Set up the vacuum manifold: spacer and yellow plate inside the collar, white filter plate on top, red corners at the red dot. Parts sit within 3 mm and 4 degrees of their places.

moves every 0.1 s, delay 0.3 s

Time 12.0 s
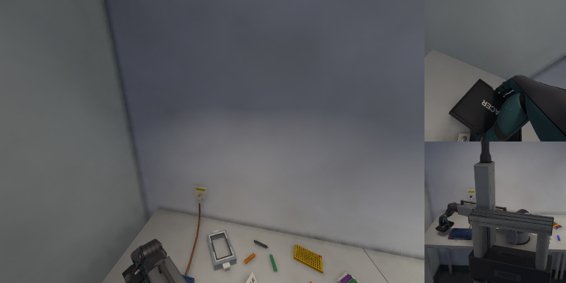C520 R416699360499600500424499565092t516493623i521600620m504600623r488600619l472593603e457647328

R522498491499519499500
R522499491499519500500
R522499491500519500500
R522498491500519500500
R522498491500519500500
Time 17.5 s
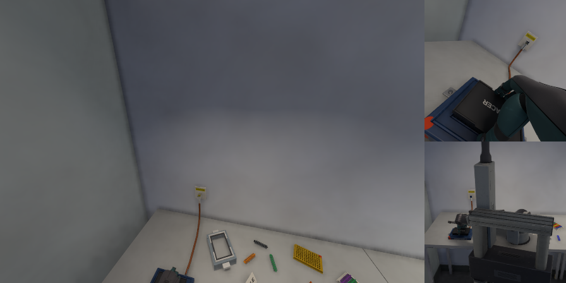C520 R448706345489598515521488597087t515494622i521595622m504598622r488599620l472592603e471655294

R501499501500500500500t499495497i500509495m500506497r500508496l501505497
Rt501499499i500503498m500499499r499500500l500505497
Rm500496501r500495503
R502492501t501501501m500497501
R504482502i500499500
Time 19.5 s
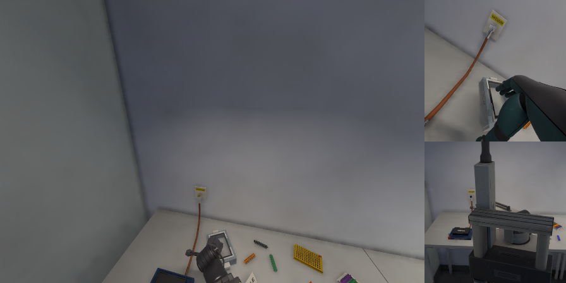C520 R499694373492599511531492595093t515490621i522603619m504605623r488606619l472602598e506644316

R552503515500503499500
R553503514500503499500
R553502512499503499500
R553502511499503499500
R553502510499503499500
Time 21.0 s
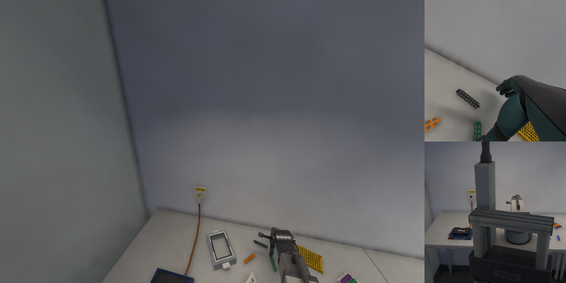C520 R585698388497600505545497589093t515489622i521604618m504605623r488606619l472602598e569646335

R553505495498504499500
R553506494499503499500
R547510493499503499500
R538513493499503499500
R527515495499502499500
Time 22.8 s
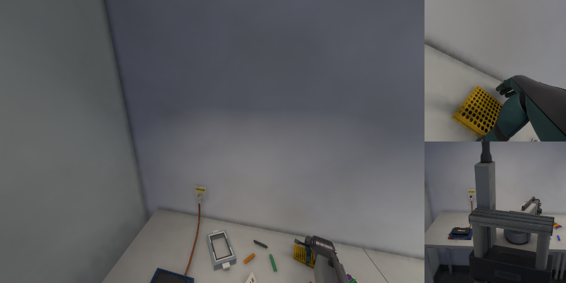C520 R630708383500600501553499585093t515489622i521604618m504605623r488606619l472602598e606655336

R502513499t500501500i500501500m500499500
R502513499t500505500i500498501m500495500r500496501l500498501
R501510499499500500500t500508500i500494502m500492500r500493501l500496503
R501508500t500510500i500491503m500490500r500490501l500494504
R501505501t500506500i500492502m500494500r500490500l500495503
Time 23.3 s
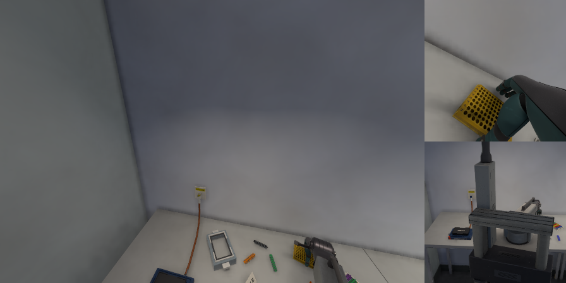C520 R630711383500600501553499585093t515489622i521604618m504605623r488606619l472602598e606657336

Rt500506500m500494500r500496500l500495502
R500501500t500505501i500505499m500498501r500501500l500498501
Rt500514501i500501500m500496501r500499500
Rt501522500i500495501m500493500
R501499500t501522500m500492500r500497501
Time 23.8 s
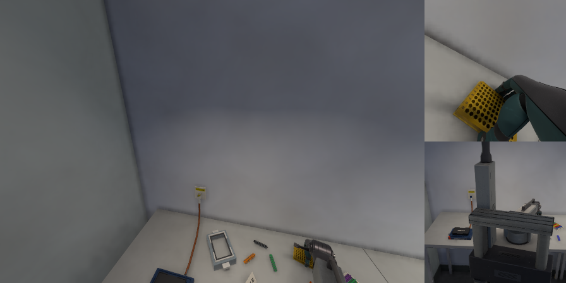C520 R630715383500600500553500585083t515498622i521597621m504596622r488596619l472594602e606660336

R500491500t501522499i500492502m500489500r500495501
R497481500500498500500t500522499l500499500
R489472498500493500500r500496501
R480469496500488500500
R473475494500485500500
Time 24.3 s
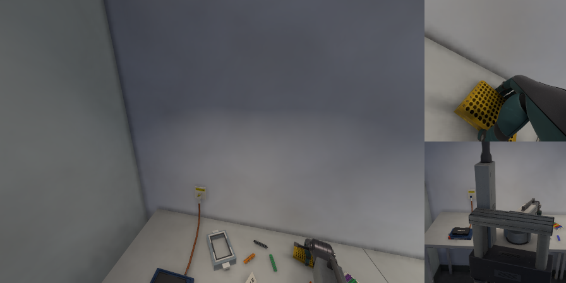C520 R630712383500600500553500585082t516501622i521599621m504597623r488597620l472594602e606658336

R470484493500483500500
R468492493500481501500
R468496494500481501500t498522499r501497500
R468498494500482501500
R468499493500481501500
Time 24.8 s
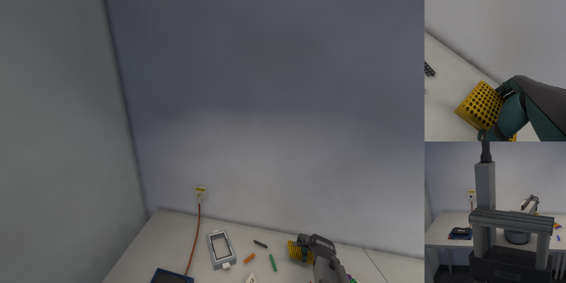C520 R616700380501600500530500596082t516501622i521598621m504597623r487597620l472593602e600647331

R468499493500481501500
R467499493500481501500i500494501r500495501
R467499493500481501500
R468499493500482501500
R468499494500482501500
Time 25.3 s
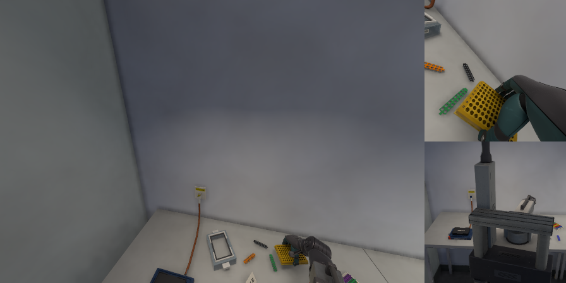C520 R598698376501600500495500600082t515501622i521598621m504597623r488597619l472593602e593646326

R468499494500481501500
R468499493499481501500
R468499493499481501500
R468499493500481501500
R468499494500482501500
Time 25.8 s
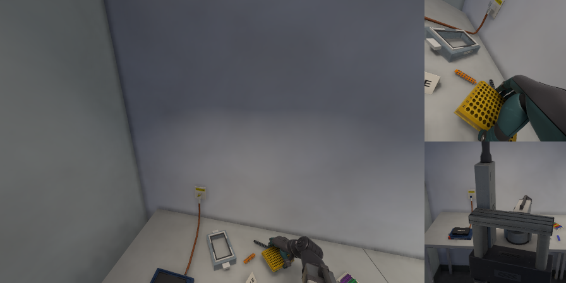C520 R580698372500600501460500592081t515501622i521598621m504597623r488597620l472593602e586645325

R468499494499482501500
R468499494499481501500
R468499493500481501500
R468499493500482501500
R467499493499482501500
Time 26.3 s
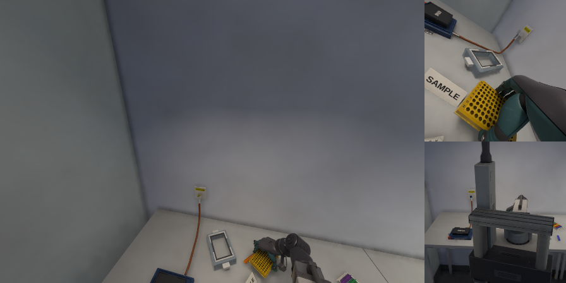C520 R562697368500600500431500572081t515501622i521598621m504597623r488597620l472593602e578644327

R468499494499481501500
R469499494500481501500
R468498493500482501500
R468498493499482501500
R468499493499481501500
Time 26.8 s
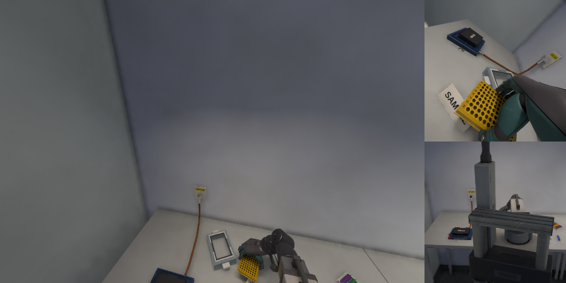C520 R544696364500600500410500544081t515501622i521598621m504597623r488597620l472593602e567644331

R469499494500481501500
R469498494500482500500
R468498493499482500500
R468498493499482501500
R469498494500482501500
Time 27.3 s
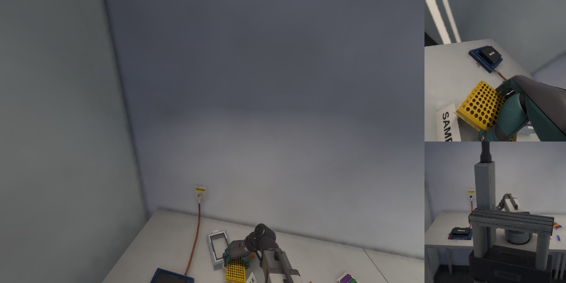C520 R526695360500600499401500510081t515501622i521598621m504597623r488597620l472593602e554643336

R469498494500482501500
R468499493500481501500
R468499493499481501500
R469498493499482501500
R469498494500482501500
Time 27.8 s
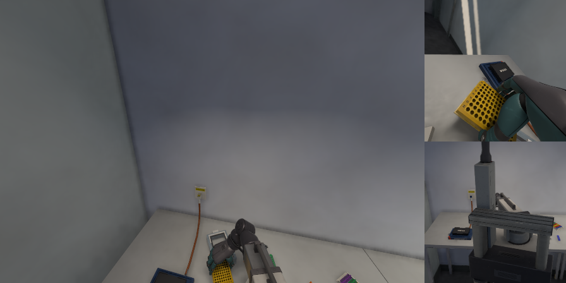C520 R508694356500600499403500475081t515501622i521598621m504597623r488597620l472593602e538643342

R468498493500482500500
R468498493499482500500
R468499493499482501500
R469499494500482501500
R469498494500482500500
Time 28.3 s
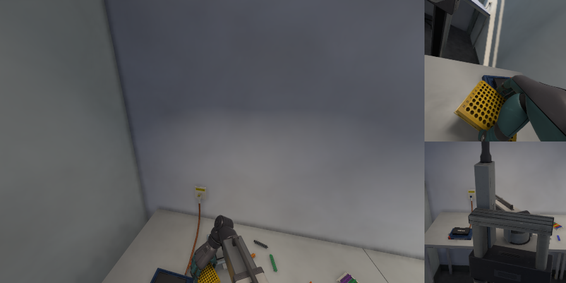C520 R490694352501600499418500443081t515501622i521598621m504597623r488597620l472593602e519642347

R468498493500481500500
R468498493499482501500t498521499i499493502m501489500
R468498493499482501500
R468501494500482500500
R469504494500482500500
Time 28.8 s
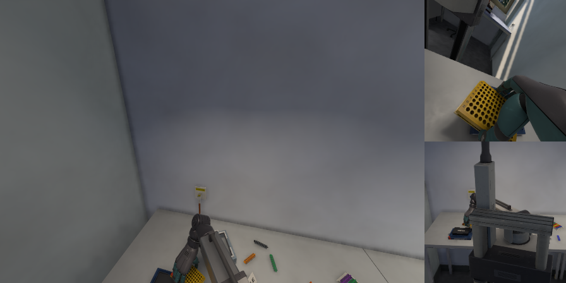C520 R472693348502600499443500418082t515501622i521598621m504597623r488597620l472593602e496642351

R473507494499484501500
R478511495500487501500
R486514497500491501500
R492514499500495500500
R497510500500498500500
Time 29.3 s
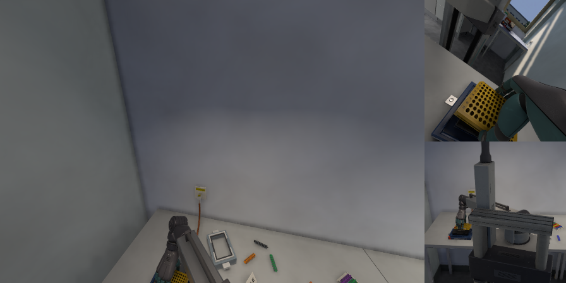C520 R457694344502600499471499404082t514501622i521598621m504597623r488597620l472593602e475643351

R500505500
hold
hold
Rt500522499i500494501m501490500
hold
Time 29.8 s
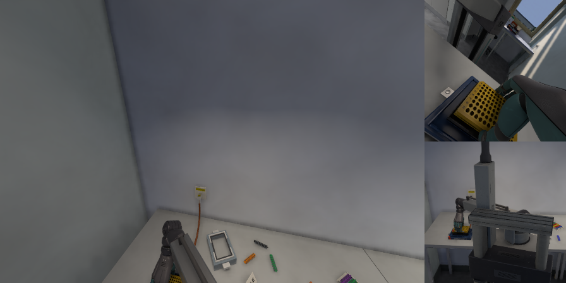C520 R453700344502600499478500402082t514501622i521598621m504597623r488597620l472593602e469648351

hold
hold
R502499501
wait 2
R502499500
Rt501522499i499495501m500490500
hold
R501501501
R501505501
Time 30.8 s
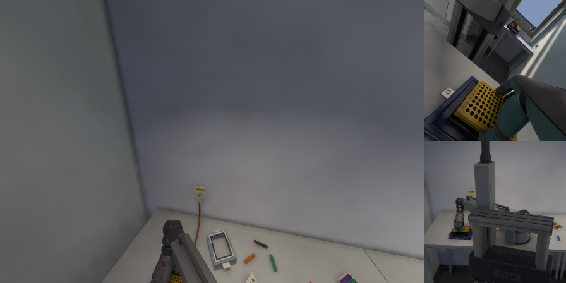C520 R454700344502600499478500403082t514501622i521598621m504597623r488597620l472593602e469648351

R501506501501500500500
R501505501
R501503501
R501502501
hold
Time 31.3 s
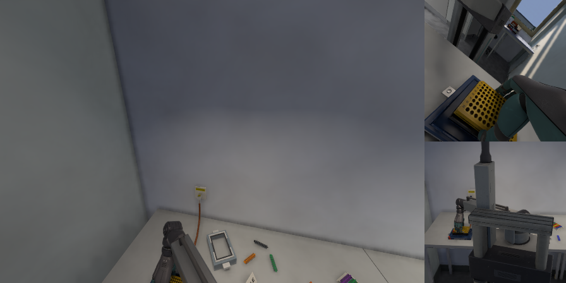C520 R454701344502600500478500403082t515501622i520598621m504597623r488597620l472593602e469649351

hold
R501500500
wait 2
Rt499516500i500496501m501492500r500496501l501499501
R502499501t500506500i500499500m500497500r500499500l500500501
Rt500499500i500501500m500501500r500501500
Rl500501499
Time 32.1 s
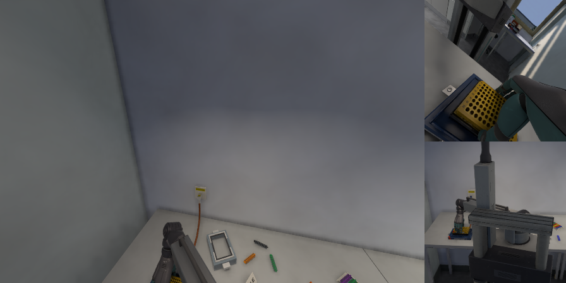C520 R453703344502600500478500403082t515501622i520598621m504597623r488597620l472593602e469650351

Rt500499500i500501500m500501500r500501500l500501499
Rt500499500m500501500r500501500
Rt500497500i500503499m500503500r500503500l500501499
Rt500491500i500505498m500506500r500506500l500508495
Ri500506498m500506500r500507499l500514492
Ri500503499r500504500
R501496501
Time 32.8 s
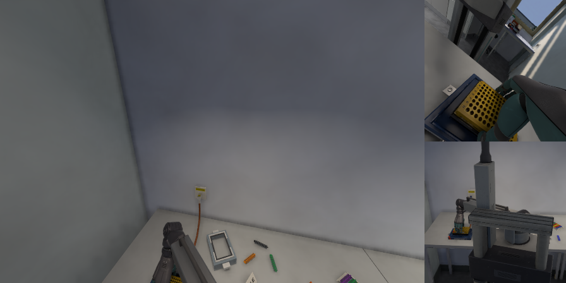C520 R454703344502600500478500403087t515498622i521600620m504599623r487600620l472594602e469650351

R503487502500501500500i501499501l500504497
R508479505500504500500l500502499
R517475512500509500500r500501500
R525476519500513501500t500498499i500502499m500503499r500503498l500502499
R532484524501516500500t500494497i500508496m500506497r500506496l500505496
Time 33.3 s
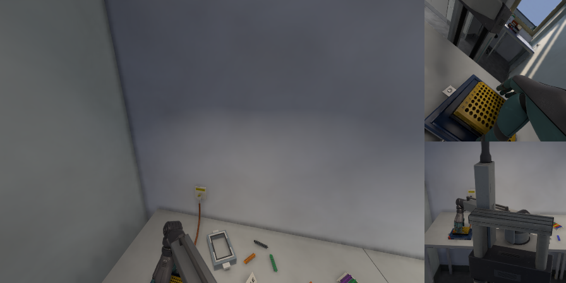C520 R454700344502600500477501403093t515489622i521605618m504605623r487606619l472608594e469648351

R535492527501517500500t500491495i500508495m500509494r500509495l500505495
R535499527501518500500t499489495i499505496m500510494r500510493l498507493
R536502527501518500500t499489495i500510493m500510493r500510492l497508491
R536503527501518499500t499490493i500511492m500510493r500510491l497509489
R536503527501518499500t501493494i500510492m500508494
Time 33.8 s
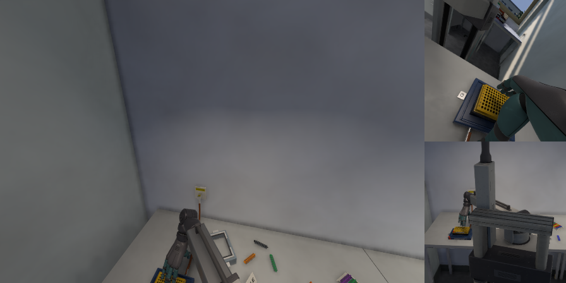C520 R465691355502600501455501411093t515484619i522611616m504611620r487612617l472613590e485640359

R536503527501518499500r500504496l500502497
R536503527501518500500l500500501
R535503526501517500500t501499498l501499502
R535503526502517499500m501500499l501498502
R535504527502518499500l501498503
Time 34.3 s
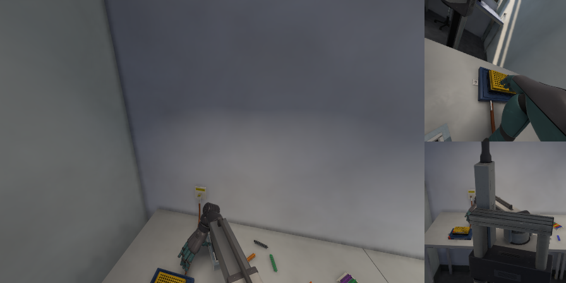C520 R484693370503600501427503432093t514470611i521624606m503625610r487626606l468623577e508641367

R534505526501517499500l501498503
R529506522501514499500
R523507517501512499500
R517507512501509499500
R512507508500505500500
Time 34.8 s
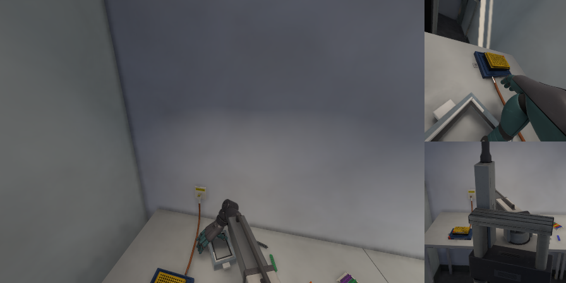C520 R503695384504600501409504460093t515469609i521624605m504625609r487626606l469621581e528643373

R507505504500502500500
R503503501
R501501500
hold
hold
